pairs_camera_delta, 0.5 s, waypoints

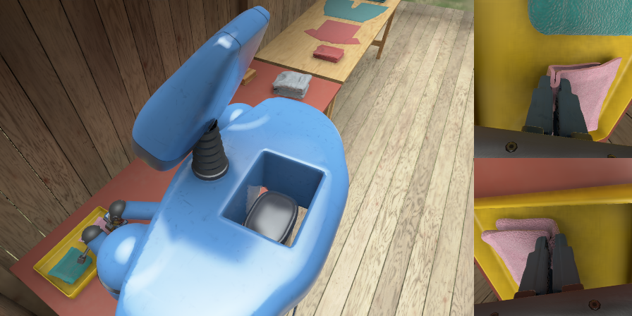R -562 320 1391, -40 50 77, 77 64 -2, 8. L -610 379 1338, -30 40 87, -79 -61 0, 9. Base. Camera 2055, -3 -69 -73

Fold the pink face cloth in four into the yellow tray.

R: position x=+17 y=+14 z=+0 rotation rx=-1.2 ry=+1.6 rz=-1.5 grip=-3 | L: position x=+16 y=+15 z=+0 rotation rx=-1.1 ry=+1.4 rz=-1.3 grip=-4 | base forward=+0 left=+0 turn_left=+0.0
